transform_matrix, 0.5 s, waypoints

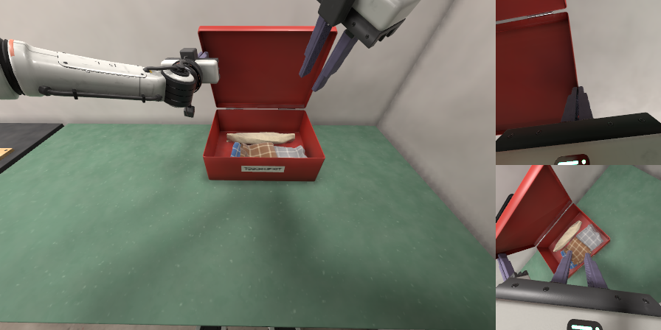R 526 -131 1154, 48 4 -88, -71 -57 -41, 31. L 762 136 1130, 100 -2 -4, 2 100 0, 3. Base. Head 0 46. Camera 151 0 1281, 70 0 -72, 0 -100 0
right matrix: 0.514 -0.713 0.476 0.526 -0.822 -0.568 0.037 -0.131 0.244 -0.411 -0.879 1.154; gripper: 0.031
left matrix: -0.040 0.020 0.999 0.762 0.002 1.000 -0.020 0.136 -0.999 0.001 -0.040 1.130; gripper: 0.003
base: 0.000 0.000 0.000
head: 0.002 0.799

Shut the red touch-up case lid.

right matrix: 0.267 -0.760 0.592 0.552 -0.945 -0.328 0.005 -0.103 0.191 -0.560 -0.806 1.188; gripper: 0.028
left matrix: -0.028 0.026 0.999 0.735 0.001 1.000 -0.026 0.138 -1.000 0.000 -0.028 1.118; gripper: 0.004
